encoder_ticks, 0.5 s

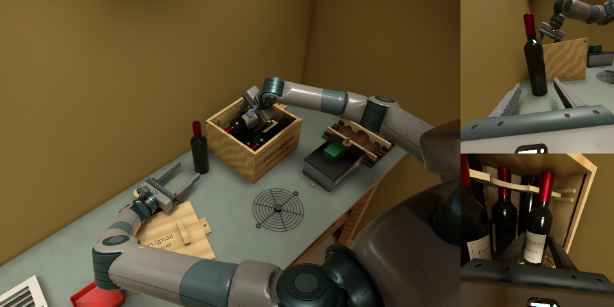R joints 71 17 -71 73 -133 72 -53, 843 -62 109, 53 9 -84, 80 27 53, 63. L joints 67 44 -111 59 -147 -57 42, 741 236 60, 42 -90 -5, -91 -42 0, 86. Torso joints 775. Base. Camera -34 425 989, 61 -29 -73, -45 -90 -2
2858,2236,1236,2873,530,2872,1445,63,2813,2546,784,2724,370,1400,2528,86,775,0,0,2048

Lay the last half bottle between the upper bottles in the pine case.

2865,2249,1239,2906,536,2894,1456,63,2829,2484,751,2707,426,1429,2503,86,775,0,0,2048
